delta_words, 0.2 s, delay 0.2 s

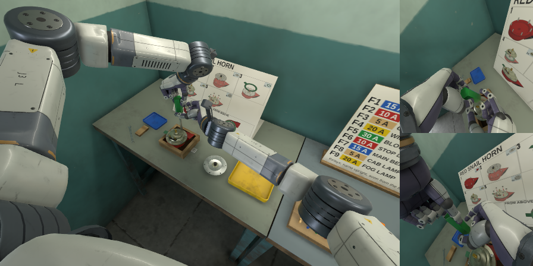R -73 481 554, -88 31 35, 37 0 93, 23, tips 15 21 124, 16 73 126, 6 44 74, -10 40 66, -21 39 60. L -82 439 556, 0 100 0, 82 0 -57, 11, tips 15 -28 124, 15 -63 125, 7 -45 63, -10 -43 56, -22 -42 51. Base. Head 24 48. Camera 646, 0 74 67, 100 0 0

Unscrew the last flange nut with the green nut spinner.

R left 1 open 1t500500500i500500500m500500500r500500500l500500500 L right 2 near 2 ccw 42 close 11t502482495i503518494m500500500r500500500l500500500 B500500500 E499500
